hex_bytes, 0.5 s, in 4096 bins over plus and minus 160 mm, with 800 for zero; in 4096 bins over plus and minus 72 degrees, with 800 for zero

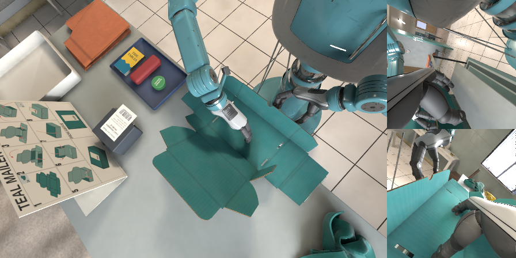R 47 648 210, 7 100 0, 66 -4 -75, 96, tips 14 -12 123, 21 106 124, 5 106 125. L 215 635 238, -39 87 -31, 62 0 -78, 60, tips 15 -9 124, 21 -85 125, 4 -85 125. Base. Camera 1463, -15 94 30, 99 15 0

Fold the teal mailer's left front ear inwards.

8008008008008008002007FA8147FD8008008007FE8168008AFC748678137FD7955D8800800800800800800800800800800800800
